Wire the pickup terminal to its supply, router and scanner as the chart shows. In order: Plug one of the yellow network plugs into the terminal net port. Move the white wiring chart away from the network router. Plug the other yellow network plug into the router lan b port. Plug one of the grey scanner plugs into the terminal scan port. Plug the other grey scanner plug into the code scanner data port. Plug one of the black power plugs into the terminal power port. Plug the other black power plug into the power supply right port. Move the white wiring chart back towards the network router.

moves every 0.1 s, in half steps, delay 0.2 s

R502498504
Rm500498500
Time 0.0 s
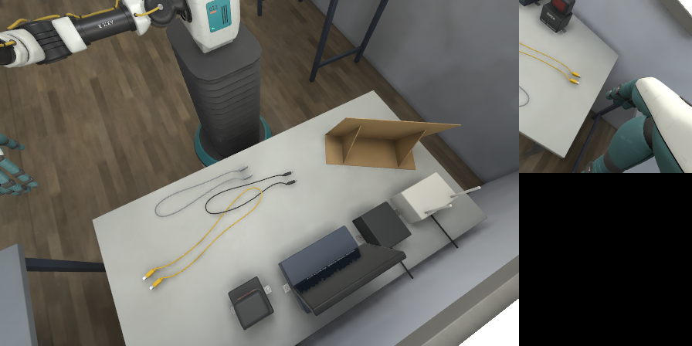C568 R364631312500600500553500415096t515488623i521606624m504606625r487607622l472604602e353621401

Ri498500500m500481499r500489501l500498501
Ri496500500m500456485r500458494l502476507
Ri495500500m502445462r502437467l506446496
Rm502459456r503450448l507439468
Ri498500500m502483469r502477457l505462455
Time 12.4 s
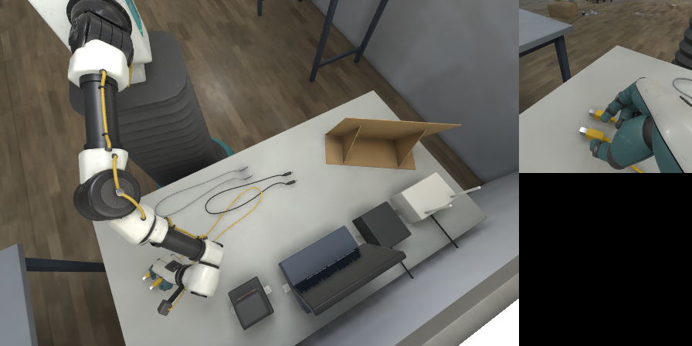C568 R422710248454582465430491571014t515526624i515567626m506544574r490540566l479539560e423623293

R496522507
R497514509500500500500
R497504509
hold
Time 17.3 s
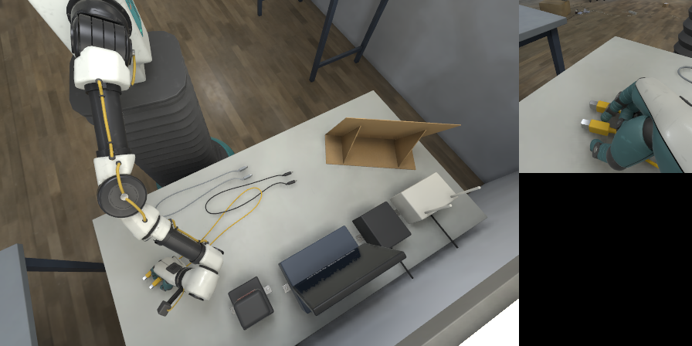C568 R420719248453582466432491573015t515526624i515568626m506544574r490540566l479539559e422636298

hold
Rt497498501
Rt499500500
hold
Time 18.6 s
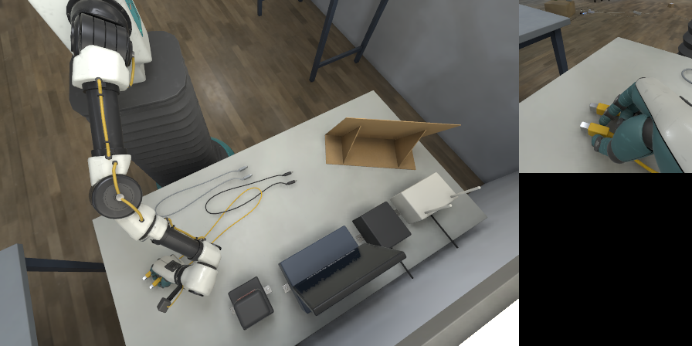C568 R419718249454581464430491571004t515533625i515561626m506544574r490540566l479539559e420633296

Rt500508497i501491497m500500498r500501498l500501498
Rt501511496i502489496m500500497r500500497l501500497
Rm500500497r500500497l501501497
Rt502512496i502489496m500500497r500500497l501501498
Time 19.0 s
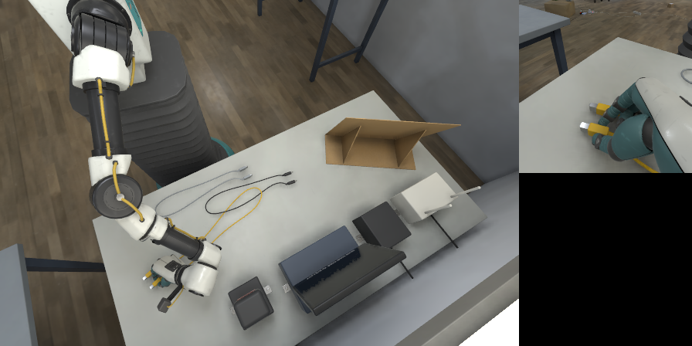C568 R419718249454581465430491571002t515534625i516558626m506544574r490540565l478539559e420633296

Rm500500497r500500497l501500498
Rm500500497r500500497l500500498
hold
R502478504t502516495i502485494m500500497r500500497l500500498
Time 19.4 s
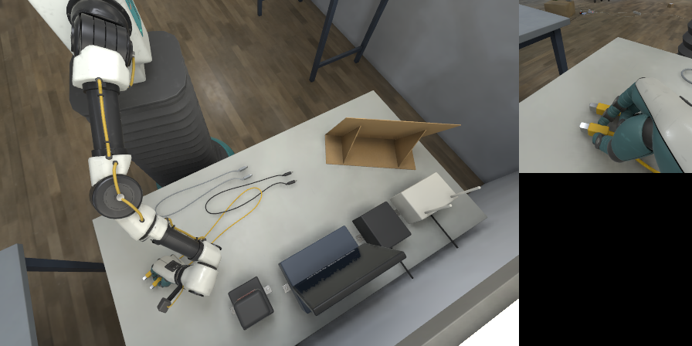C568 R419718249454581465430491571001t515535624i516558626m506544569r490540560l479540555e420633296

R506454503499498499500t502518494i503483493m500500497r500501498l500501498
R527434506499496499500m500500497r500501498l500501498
R563430512497490497500m500500497
R595440518497486494500i502483493r499501499l500501499
R614452521495482490500
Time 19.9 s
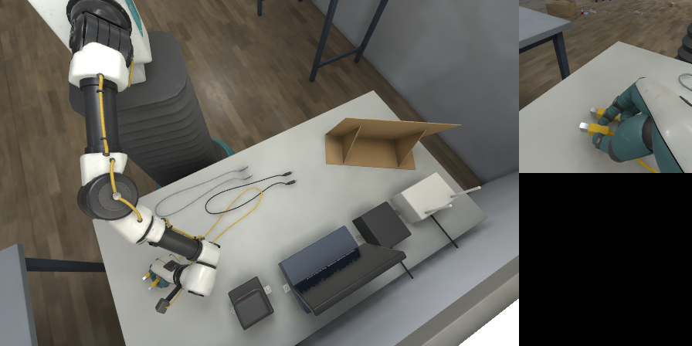C568 R422711249455581463429492570001t515535624i517557625m507544565r491541558l479541552e425618292

R617468527497482486500
R617478530496480480500t503518494m500501499r500501499l500500499
R614486536496480477500
R615488538496478472500
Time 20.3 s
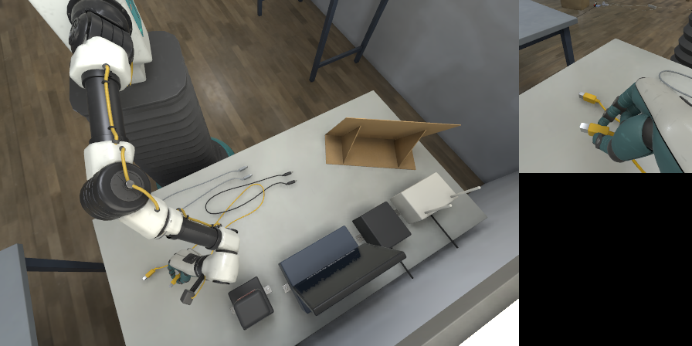C568 R444704253465583456421499561001t515535624i516557625m507544563r490541557l478542552e434611292

R613494543496478469500
R612496544496476466500
R608500549497474465500
R605498549496474463500
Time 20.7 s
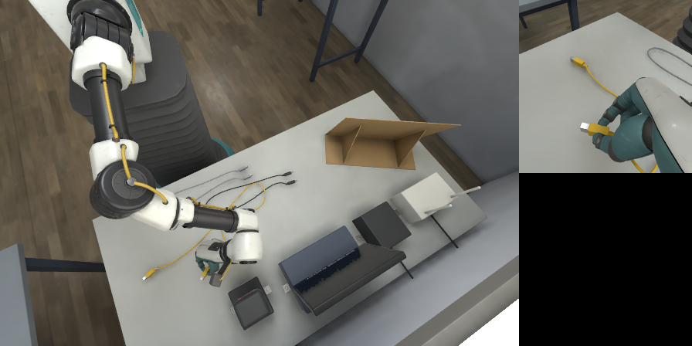C568 R464703258484586451415513551001t515535624i516557625m507545563r490542556l478542551e436611293

R599498549496474463500
R592498548497476462500
R588498546499474463500
R584494545499474463500
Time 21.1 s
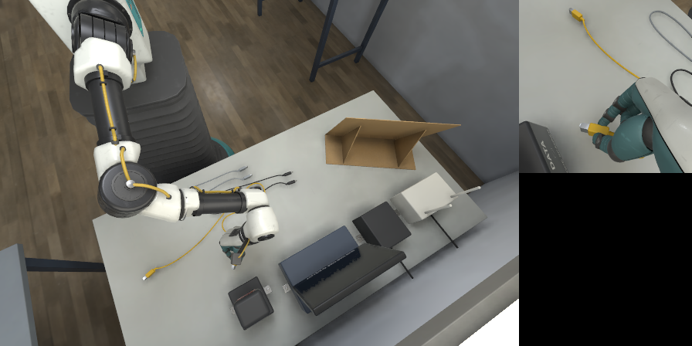C568 R485704267511585449413533536001t515535624i516557625m507545563r490542556l478542551e436615293

R581496545499474463500
R578494542497474462500
R572494543499474463500
R569492540499474463500
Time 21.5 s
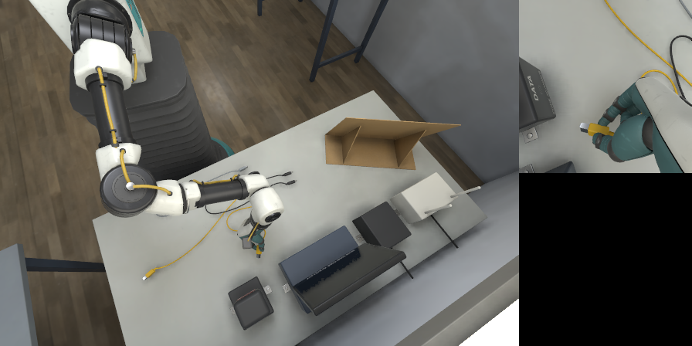C568 R505703276543577453420556520001t515535624i516557625m507545563r490542556l478542551e434619294

R565494539499476463500
R562498536499476463500
R561500535500476462500
R556504533500476462500
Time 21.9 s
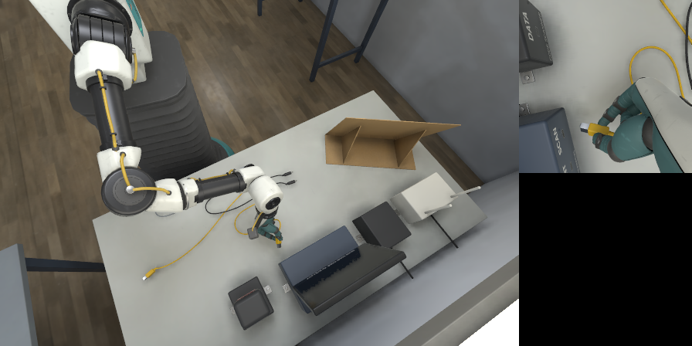C568 R519702284566564461433574508001t515535624i516557625m507545563r490542556l478542551e432625295

R552508532500478462500t504519493i503484494r500501500
R548512531500478462500
R545516531499478460500
R542520531499478460500
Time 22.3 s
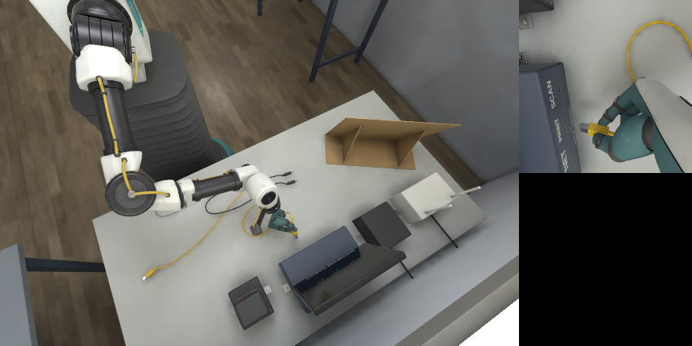C568 R531703290585545473453588499001t515535624i516557625m507545563r490542556l478542551e427636299

R535522533499482463500
R528520529499486469500
R518518522499490477500
R513512515499492483500
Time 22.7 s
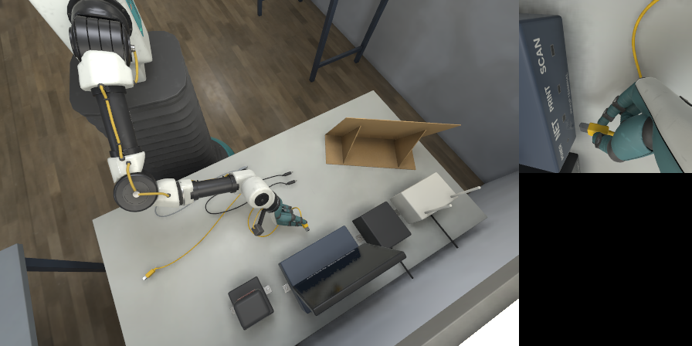C568 R539706296596523484476597494001t515536624i517558626m507545562r490543556l478542551e423650308

R509508511498494490500
hold
hold
hold
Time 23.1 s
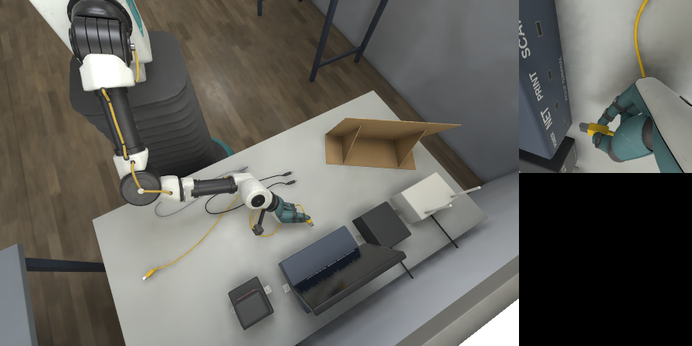C568 R542708299599513489486599492001t515536624i517558626m507545563r490543556l478542551e422655312

hold
hold
R499498501
R499500499
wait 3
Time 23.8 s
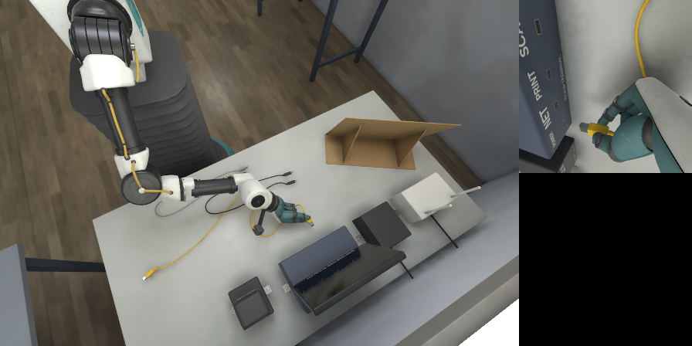C568 R541709299599513489486599492001t515536624i517558626m507545562r490543556l478542551e422654312

R501504496505500494500
R501510487512502490500
R502518480519502485500
R503518479521502484500
R506516476516502485500
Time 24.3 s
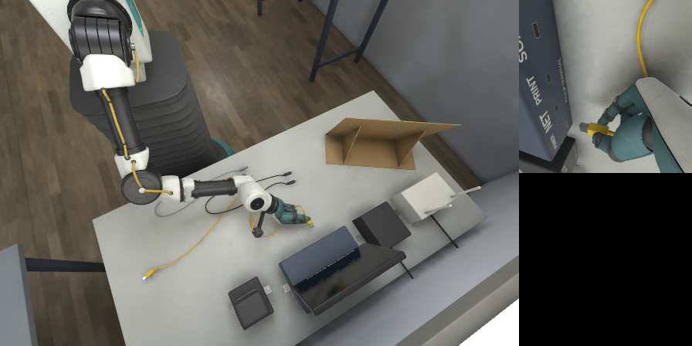C568 R542710297599509489490600497001t515536624i517558626m507545563r490543556l478542551e422655312

R509510476510502490500t504518494
R510502477t501518494i502482493
R509502481501500499500
hold
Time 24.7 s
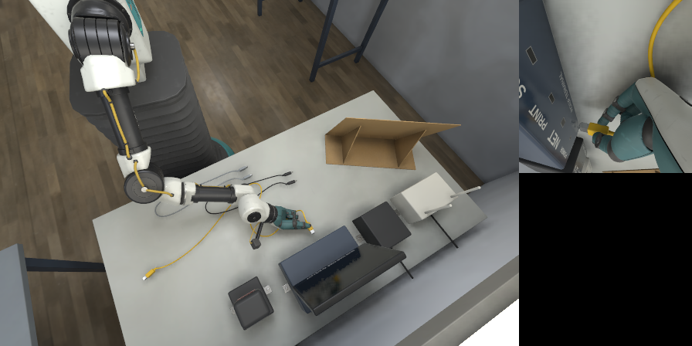C568 R543713293599502489499600507001t516535624i517558626m507545563r490543556l478542551e424656313

R503500494
hold
hold
R499500501
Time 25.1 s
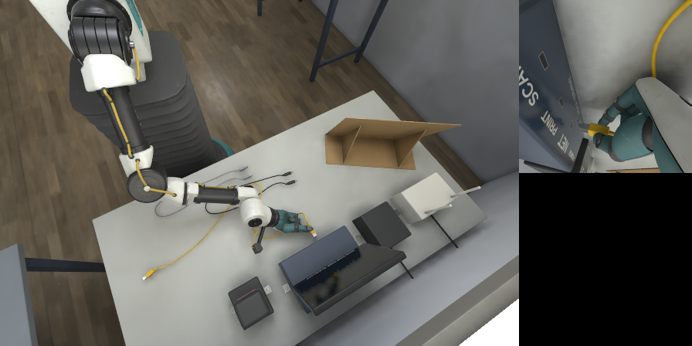C568 R544713290599502488499600509001t514535624i516558626m507545562r490543556l478542551e426655313

R500498497
R504498490497500500500
R507496484
R507496487
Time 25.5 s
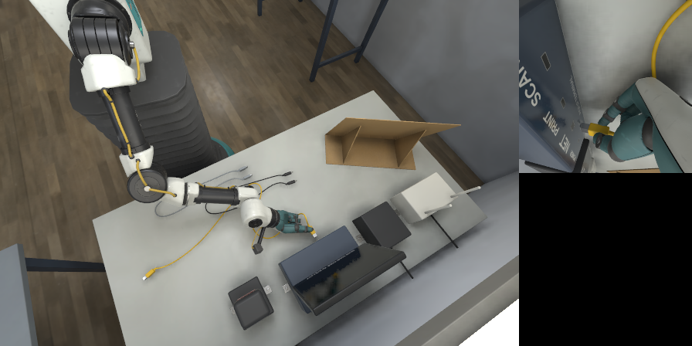C568 R545713289599503488498600508001t514535624i516558626m507545562r490543556l478542551e426655313

R507498490
R505498494
R503498497
R501498496
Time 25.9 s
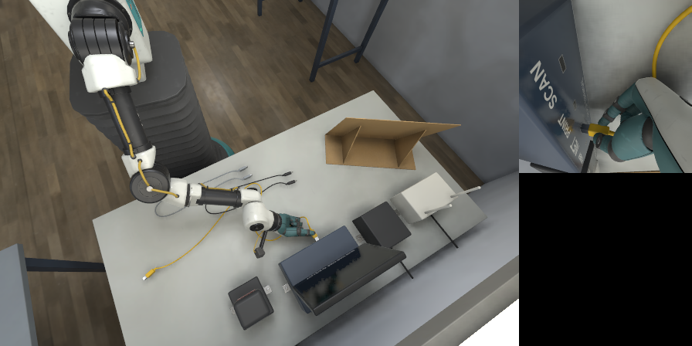C568 R546713287599503488498600508001t514536624i516558626m507545562r490543556l478542551e428655313

hold
hold
hold
R504496496t504521492i504479491
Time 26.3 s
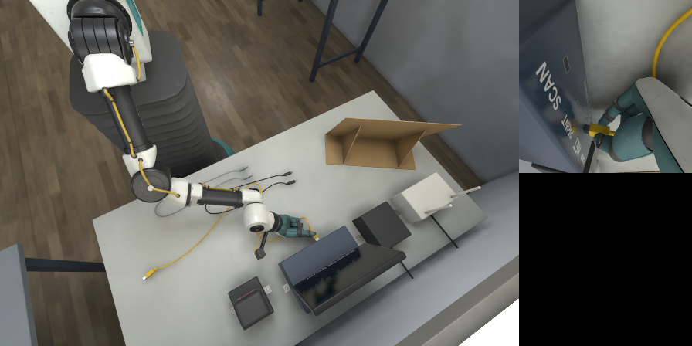C568 R546713286599503488498600508001t513536624i516558626m507545562r490543556l478542551e429655313

R507494493t505527488i505473487
R510494490t505528488i505472487
R511494491
R512492490i505472486
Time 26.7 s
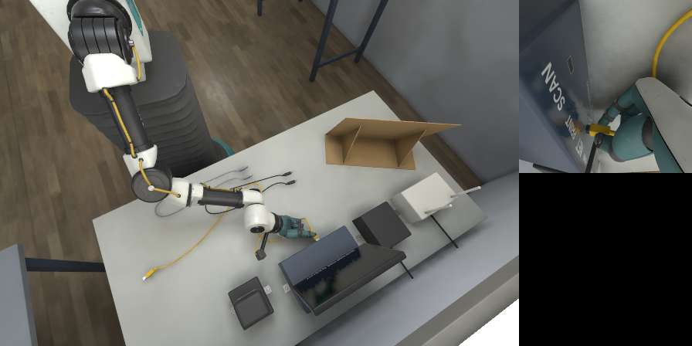C568 R547713285599503488498600508000t512537624i516558626m507545562r490543556l478542551e430655313

R512492487i505471486
hold
hold
hold
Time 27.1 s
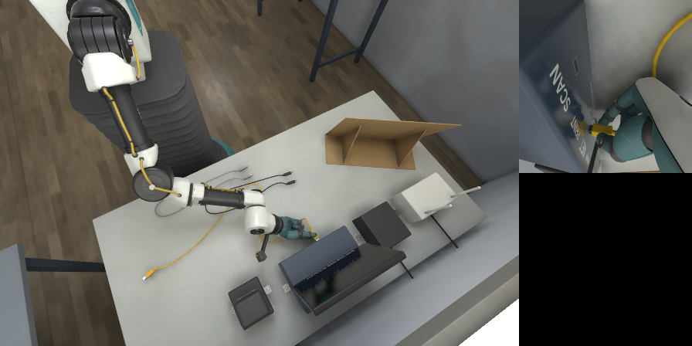C568 R547713284599503488498600508000t509538623i516558626m507545562r490543556l478542551e431654313

R512492492497500500500
R512492490
hold
R514492488
hold
